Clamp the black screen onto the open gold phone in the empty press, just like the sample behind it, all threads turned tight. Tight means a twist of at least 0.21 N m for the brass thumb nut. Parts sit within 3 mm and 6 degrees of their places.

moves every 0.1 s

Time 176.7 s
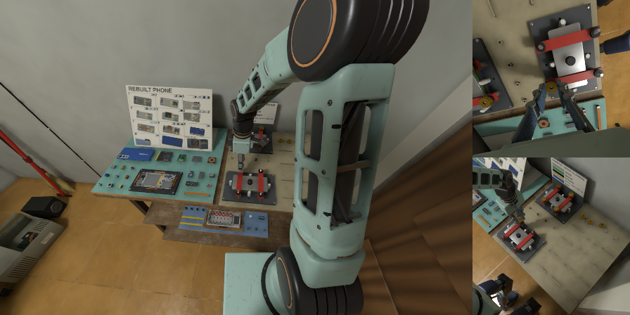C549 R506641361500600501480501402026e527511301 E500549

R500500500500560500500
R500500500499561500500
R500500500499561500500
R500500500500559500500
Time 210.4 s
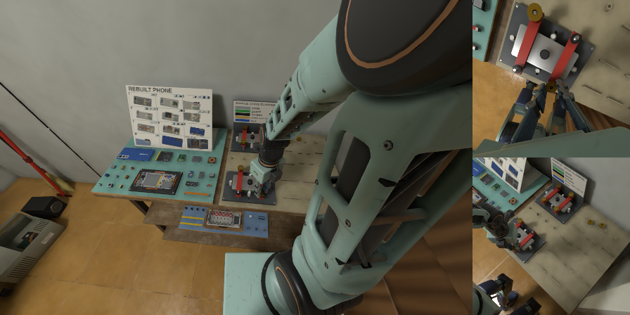C549 R525641330500600500582500558025e528501277 E500549

hold
R500500500500483500510
R500500500500466500500
R500500500500452500500
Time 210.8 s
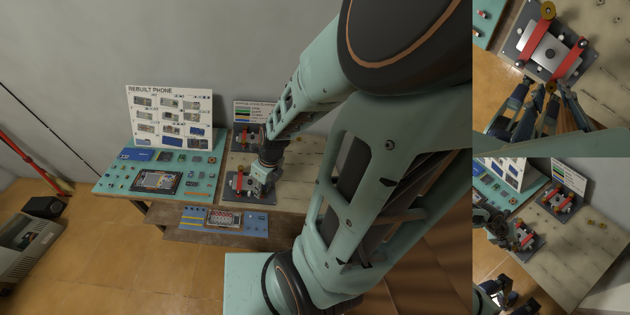C549 R525641330500600500565500576035e528501277 E500549

R500500500500445500500
R500500500500442500500
R500500500500439500500
R500500500500439500500
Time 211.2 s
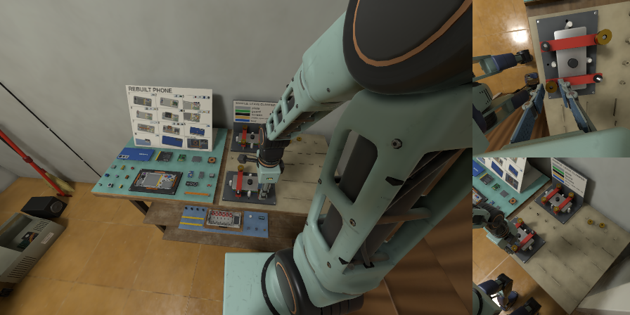C549 R525641330500600500497500600035e529501277 E500549

R500500500500440500500
R500500500500440500500
R500500500500441500500
R500500500500440500500
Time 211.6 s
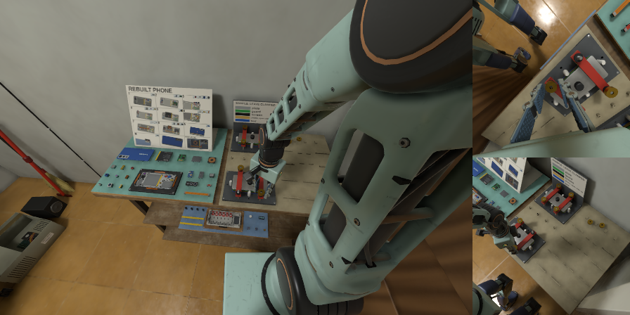C549 R525641330500600500414500550035e531501277 E500549

R500500500500441500500
R500500500500441500500
R500500500500440500500
R500500500500439500500
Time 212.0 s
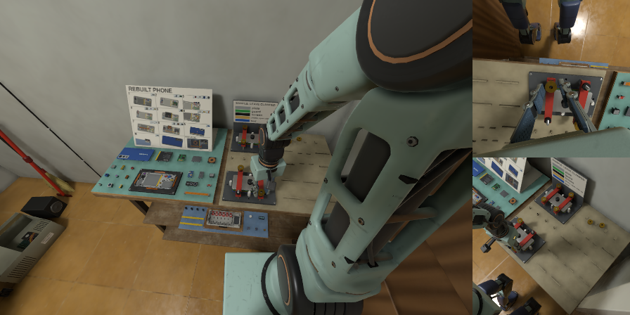C549 R525641330500600500406500465035e532501277 E500549

R500500500500440500500
R500500500500440500500
R500500500500440500500
R500500500500439500500
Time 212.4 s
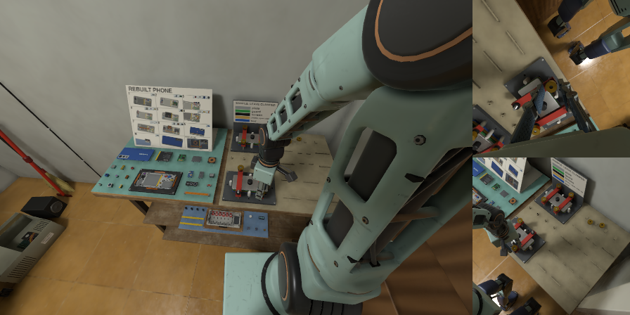C549 R525641330500600500468500405035e533501278 E500549

R500500500500440500500
R500500500500441500500
R500500500500440500500
R500500500500440500500e507500500
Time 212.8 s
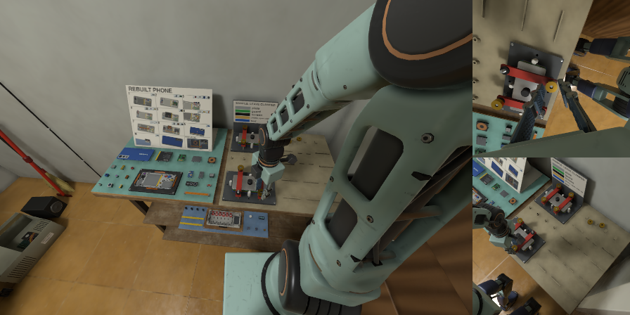C549 R525641330501600500555499416035e535501278 E500549

R500500500501442500500
R501500500501450500500
R500500500500463500486
R500500500500493500500
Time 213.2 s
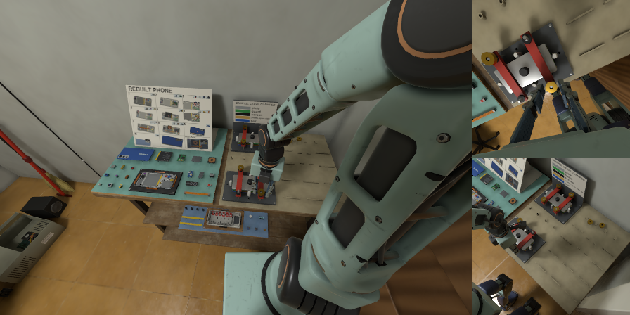C549 R525641330501600500595499470035e537501278 E500549

R500500500500524500500
R500500500500545500500
R499500500500555500500
R499500500500559500500
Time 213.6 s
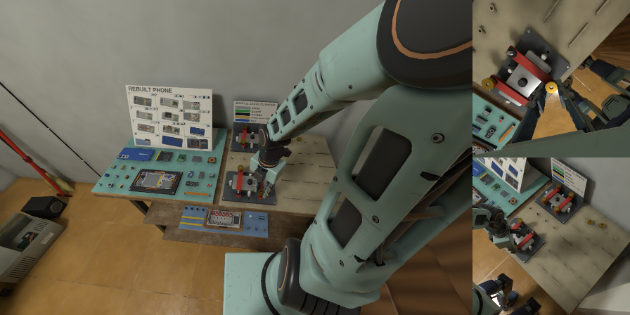C549 R525641330501600500569500428026e536501278 E500549

R499500500500560500494
R500500500500560500500
R500500500500560500500
R500500500500560500500
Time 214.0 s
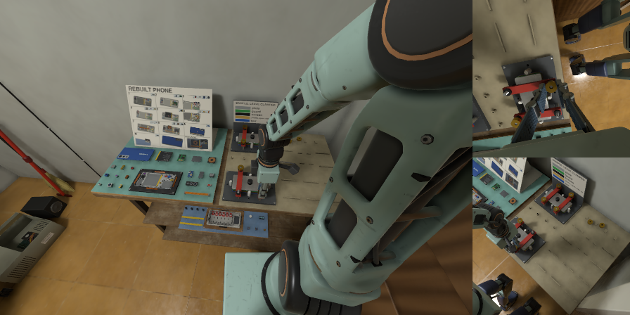C549 R525641330501600500486500401025e534501278 E500549

R500500500500560500500
R500500500500561500500
R500500500500561500500
R500500500500561500500
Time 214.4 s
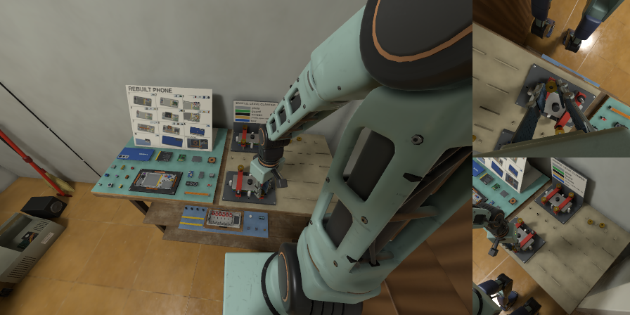C549 R525641330501600500414501449025e533501278 E500549

R500500500500559500500
R500500500500560500500
R499500500500560500500
R499500500500560500500
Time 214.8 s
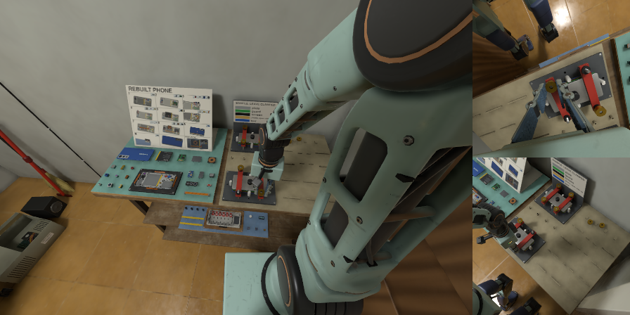C549 R525641330500600500403500524025e531501278 E500549

R499500500500559500500
R499500500500559500500
R499500500500560500500
R499500500500561500500
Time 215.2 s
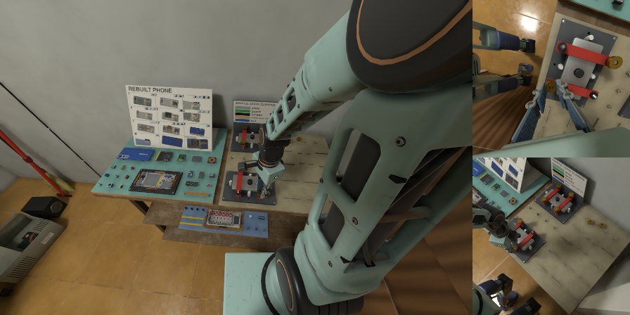C549 R525641330500600500458500591025e530501277 E500549

R499500500500560500500
R499500500500559500500
R499500500500559500500
R499500500500551500500
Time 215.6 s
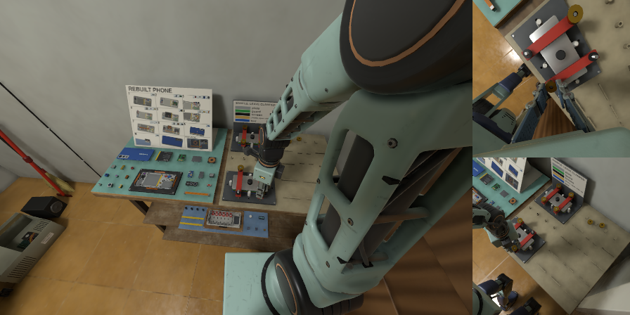C549 R525641330500600500553500585025e529501277 E500549

R499500500500541500500
R499500500500524500500
hold
R499500500500501500500
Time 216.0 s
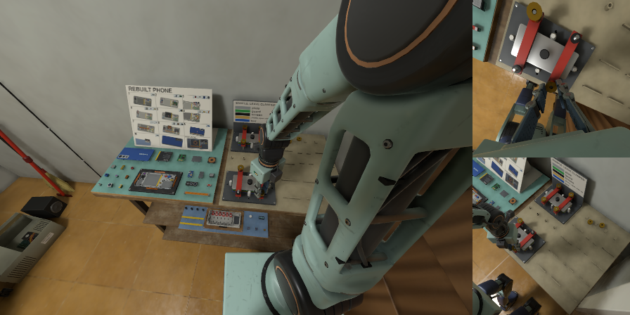C549 R525641330500600500582500558025e528501277 E500549

hold
R499500500500497500510
R500500501500483500500
R500500501500467500500
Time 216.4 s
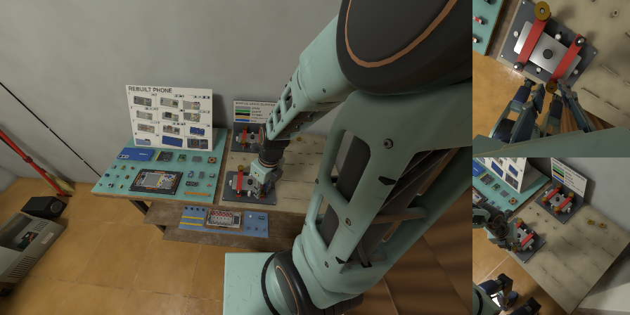C549 R525641330500600500571500570035e528501277 E500549

R500500500500453500500
R500500500500444500500
R500500500500441500500
R500500500500440500500
